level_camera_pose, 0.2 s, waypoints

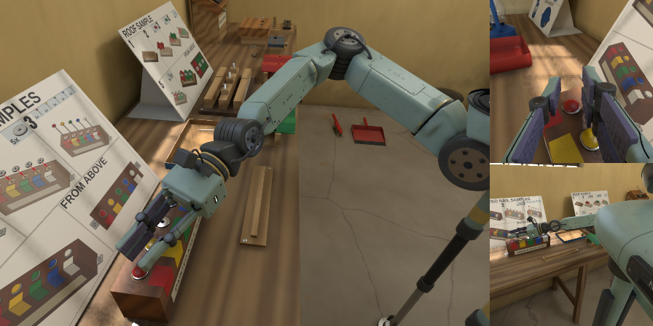R -142 357 248, -55 26 -80, -83 -3 56, 24. Base. Camera 479, 1 62 78, 100 -1 0
R465589312445526420417497556024 B500500500

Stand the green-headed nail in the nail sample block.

R465587316454533417411487544024
